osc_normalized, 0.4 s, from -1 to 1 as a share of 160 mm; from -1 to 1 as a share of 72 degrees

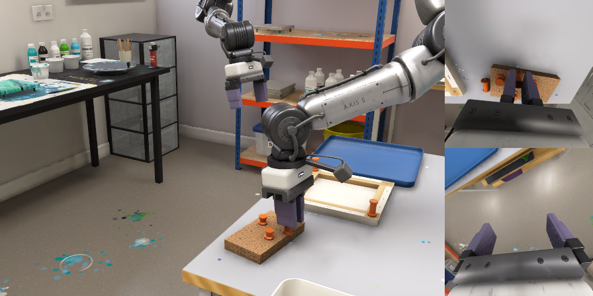R 201 -55 158, -10 24 -97, 92 38 0, 94. L 338 389 54, -6 11 -99, 88 47 0, 14. Base. Camera 757 1032 462, -38 -86 -34, -92 40 0

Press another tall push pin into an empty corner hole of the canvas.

[0.000, 0.000, 0.000, 0.000, 0.000, 0.000, -1.00, 0.028, -0.051, -0.004, 0.181, 0.095, 0.000, 1.00, 0.000, 0.000, 0.000]
